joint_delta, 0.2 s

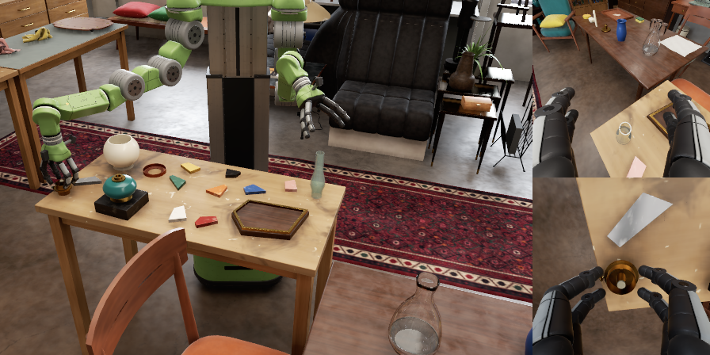R joints 41 43 32 20 141 117 36, 533 -599 828, 0 0 -100, 44 90 0, 49, tips 18 -32 146, 18 32 147, -18 32 147, -18 -32 147. L joints -3 -34 82 88 117 106 -99, 551 290 1049, 68 46 -58, 55 -83 -1, 126, tips 18 74 147, 18 -74 147, -18 -74 147, -18 74 147. Torso joints 638. Base. Camera 1994 36 1713, -86 4 -51, 3 100 2

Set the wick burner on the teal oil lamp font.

R501507482502512488506501i500500500m500500500r500500500 B500500500
